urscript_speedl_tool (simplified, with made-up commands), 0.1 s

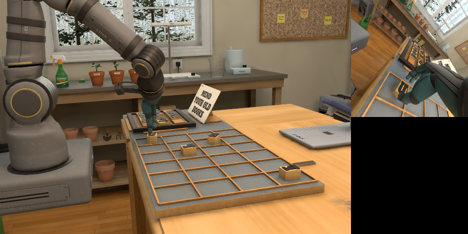R -79 236 874, 0 100 0, -1 0 100, 37, tips 12 14 104, 18 64 106, 4 64 105. Base. Camera 297, -1 23 97, 100 4 0

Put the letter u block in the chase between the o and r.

speedl(in_tool([0.001, 0.000, 0.050, 0.00, 0.00, 0.00]), a=5)
rq_move(123)
set_thumb([0.000, 0.000, 0.000])
set_index([0.000, 0.000, 0.000])
set_middle([0.000, 0.000, 0.000])
set_base([0.000, 0.000, 0.00])
